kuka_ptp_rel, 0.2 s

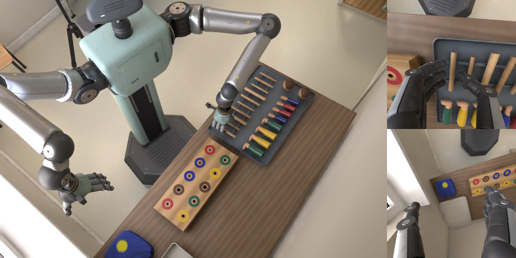R joints -5 141 11 104 -77 49 27, 430 -441 462, 0 0 -100, 0 100 0, 126, tips 0 -75 145, 23 74 147, 0 74 147, -23 74 147. L joints 96 43 -126 125 -57 -15 88, 386 196 56, 3 -5 -100, -21 98 -5, 20, tips 0 20 144, 23 -18 146, 0 -18 146, -23 -18 146. Torso joints 773. Base. Camera 882 -292 1454, -37 24 -90, 64 76 -6

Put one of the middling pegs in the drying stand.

R: PTP_REL {A1 0.08, A2 0.34, A3 -0.02, A4 -0.35, A5 -0.24, A6 0.41, A7 -0.39}
L: PTP_REL {A1 -3.74, A2 0.56, A3 2.46, A4 -1.66, A5 -0.85, A6 -1.55, A7 -1.71}
L: GRIP(20.0)
SET_torso({t1 -3.0})
